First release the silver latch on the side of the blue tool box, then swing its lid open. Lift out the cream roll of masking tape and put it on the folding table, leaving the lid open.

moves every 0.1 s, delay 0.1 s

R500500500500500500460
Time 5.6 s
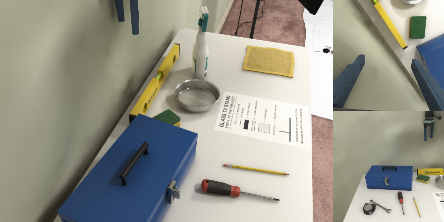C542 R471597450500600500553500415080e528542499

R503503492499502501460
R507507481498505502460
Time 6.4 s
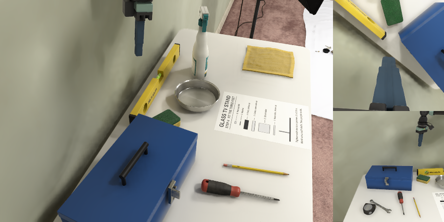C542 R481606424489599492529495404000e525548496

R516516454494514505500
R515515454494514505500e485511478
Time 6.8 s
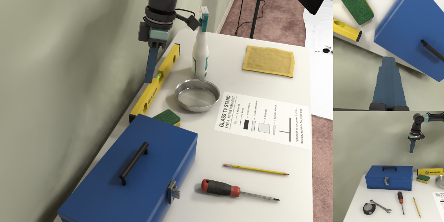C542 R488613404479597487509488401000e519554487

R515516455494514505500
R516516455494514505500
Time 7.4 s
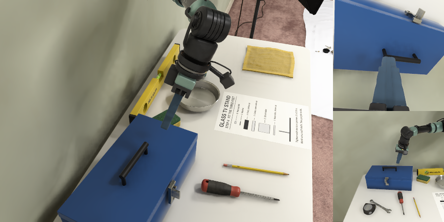C542 R498624373463592484479475406000e510565461

R515515457495514505500e502516450
R515514458495513505500e506514449
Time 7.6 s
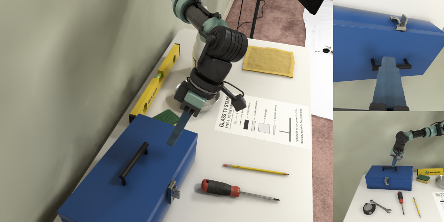C542 R502627364458589484470470409000e510570450

R512511465495510504500e508512460
R508508476496507502500e507508473
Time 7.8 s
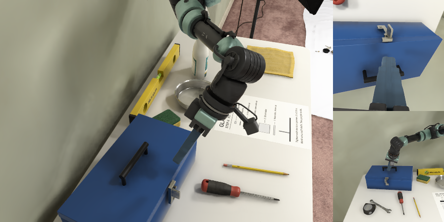C542 R505630355453587485463466414000e511573438

R505504487498504501500
R502501495
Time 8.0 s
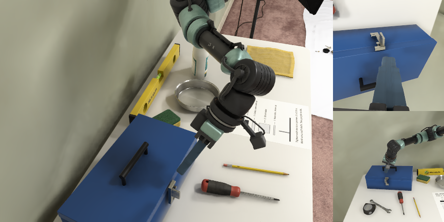C542 R507632351452586485460463416000e513575432

hold
hold
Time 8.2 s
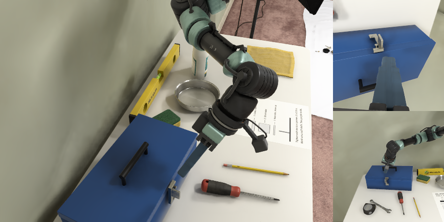C542 R507632350451586486459463417000e513575430

R500502500
R498510500
R496518499
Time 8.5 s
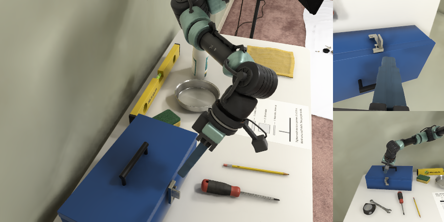C542 R507632349451586485459463417000e513576430

R495523498
R496524499e503506500
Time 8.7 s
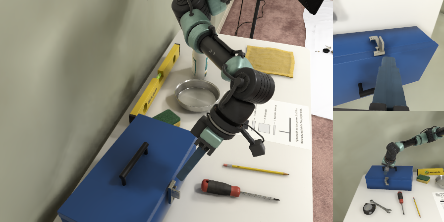C542 R506636349451586486459463417000e514577430

R498520499
R499516499
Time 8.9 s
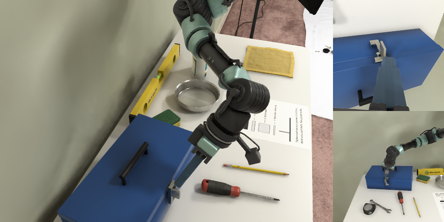C542 R505642349451586486459463417000e515579430

R499511497
R497508494
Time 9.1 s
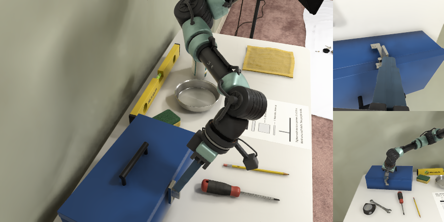C542 R505645349451586486459463417000e516580430

R495508490500500500500
R494509488
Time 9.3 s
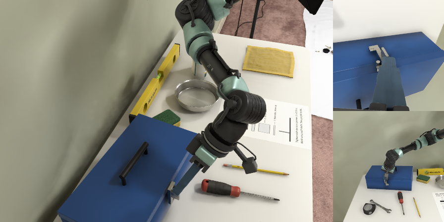C542 R504646347451586485459462417000e516581429

R494511488
R494513489
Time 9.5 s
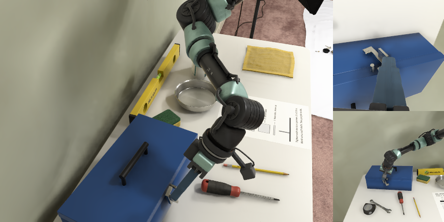C542 R503648344451586485459462417000e517581426

R495513490
R496513492e504500491
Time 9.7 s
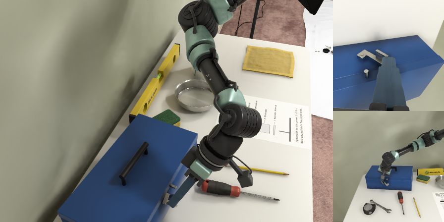C542 R502650342451586485459462417000e518582424

R497511494
R498507496
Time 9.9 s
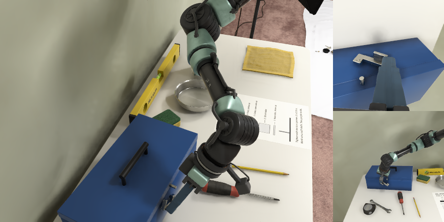C542 R501653340451586486459463417000e519582422

R500498498500500501500
R502491499501501502500
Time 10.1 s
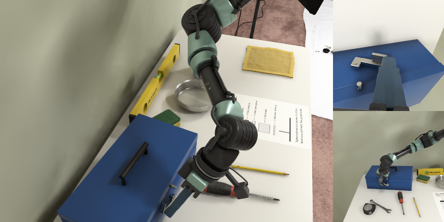C542 R500655339451586486459463417000e520582421

R504490505501501502500
R508493512500501501526
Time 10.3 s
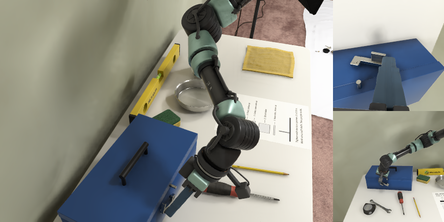C542 R501653339450585487459463417000e520582420

R510495519e495501515
R512497522e494501517
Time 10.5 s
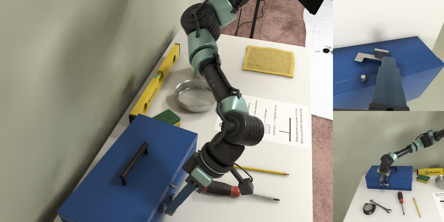C542 R502651341449585487459462417005e519582422

R510498518
R508499513501500500500
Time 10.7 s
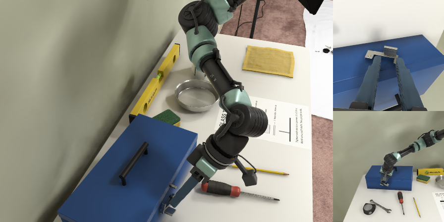C542 R505650346449585487459462417026e518582426

R504499508
R501500503
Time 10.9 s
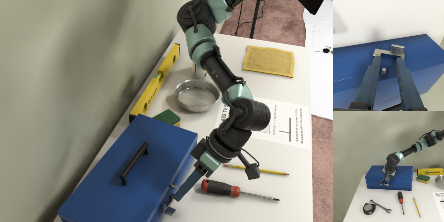C542 R507650349449585487459462417026e517583429

hold
hold
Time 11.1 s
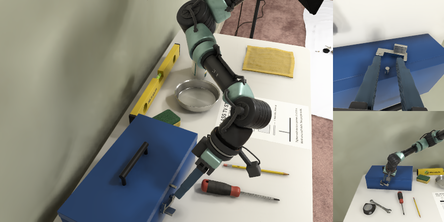C542 R507650350449585487459463417026e517583429

R496500501
R492500503
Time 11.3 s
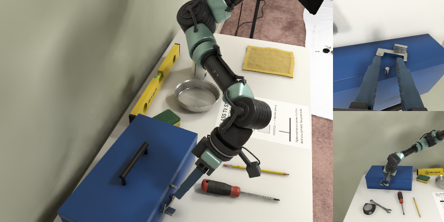C542 R507650350449585487459463417026e517583429

R491500504
R492500504
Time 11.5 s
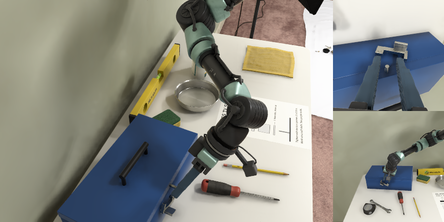C542 R505650351449585487459463417026e517583430

R496500503
R499500501
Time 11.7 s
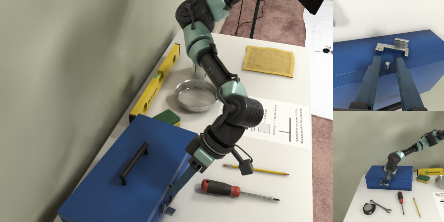C542 R503650352449585487459463417026e517582431

hold
R500500500500500500482
hold
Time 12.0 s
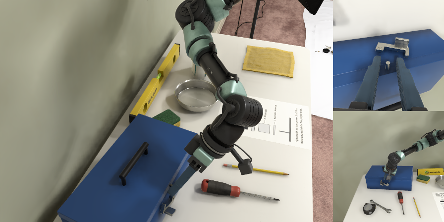C542 R503650352449585487459463417026e516582432

hold
hold
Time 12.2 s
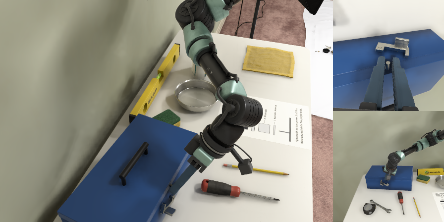C542 R503650352449585487459463417012e516582432

R500500499500500501497
hold
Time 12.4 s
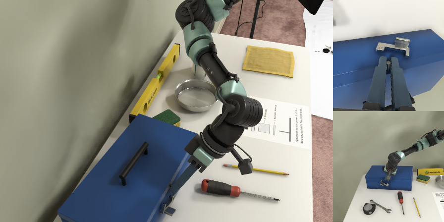C542 R503650352449585488459463417007e516582432

R499498499500500500500
R499492500501501498500
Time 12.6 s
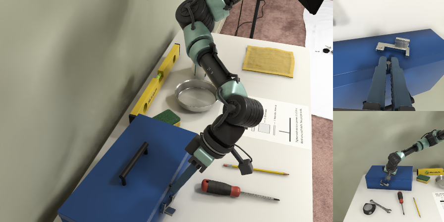C542 R503650352448585488459463417007e517582432

R498484500503503498500e496490493
R496476501506504497500e495485488
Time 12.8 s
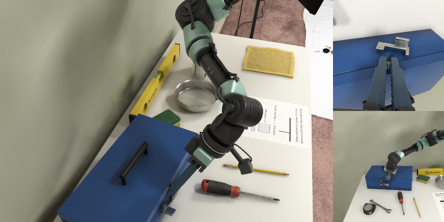C542 R503649352450586489458464417007e516582432

R495471502508504496500e495484487
R493471503508503497500e495483488
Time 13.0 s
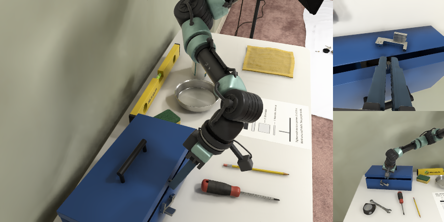C542 R503644352452587494455469416007e515579429

R491471504508501497508e495482490
R489471505508500497500e495482492
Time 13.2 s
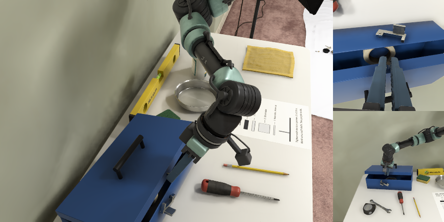C542 R501638353455589501451476416007e514575426

R487472506508500497500e495482492
R486473506508499497500e495481494
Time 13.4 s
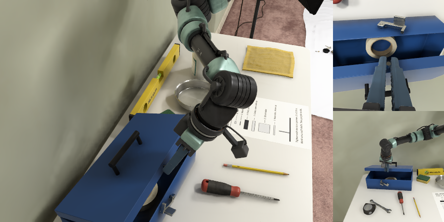C542 R499632354458590506451483415007e513572425

R484474507508497497500
R483475508507496497500e495480498
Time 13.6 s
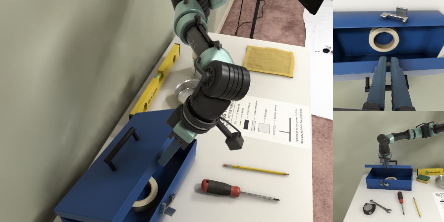C542 R497628355460591510451488414007e512568423

R482476509506496498500e493473501
R480478509506495498500e494475503
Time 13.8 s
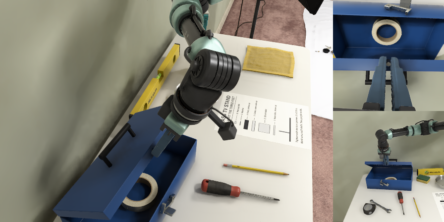C542 R493621358463591516453496412007e511563423

R479479510506493498500e495480505
R477481511504493499500
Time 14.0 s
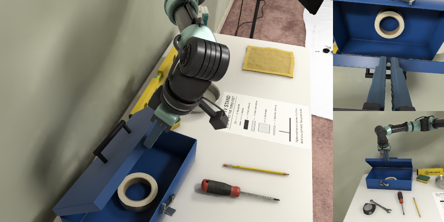C542 R489616360464591519456501410007e510558423

R477482511504493499500
R476484511503491499500
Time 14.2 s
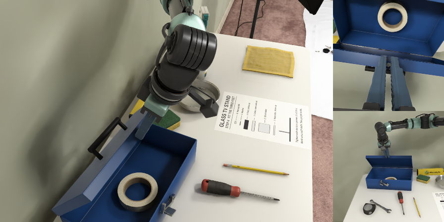C542 R484612362464591520461505408007e508554425

R475486511502491500500
R474488512501491500500
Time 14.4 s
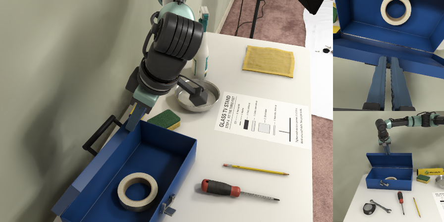C542 R479609365464591520468507406007e508552427

R474490512500491501500
R473492512498490501500e497493522
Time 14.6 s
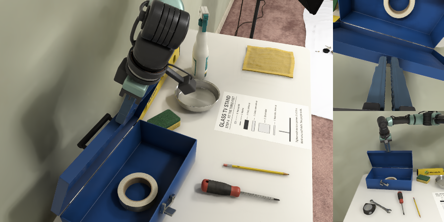C542 R474606367463591518474508404007e507551431

R473494512497490501500e497493522
R474496512497491502500
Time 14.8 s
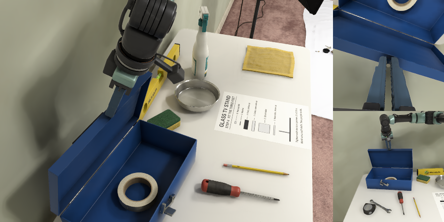C542 R468605370461591514481507402007e506549436

R477498510496492502500
R479499509496493502500
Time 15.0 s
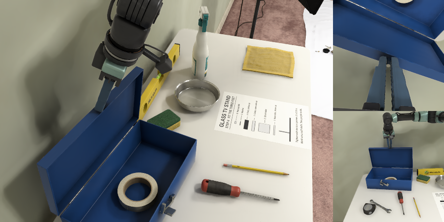C542 R462604373460591509488504401007e505549440

R482500508496494502500e501508518
R485500506496495501500
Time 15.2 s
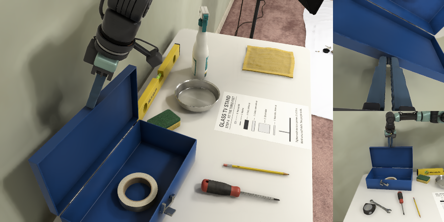C542 R457604375458591504494501400007e505549445

R487501505497496501539
R492500503
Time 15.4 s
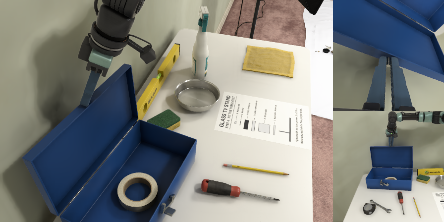C542 R454604377458591499498498400007e506551448

R498500501500499501500
hold
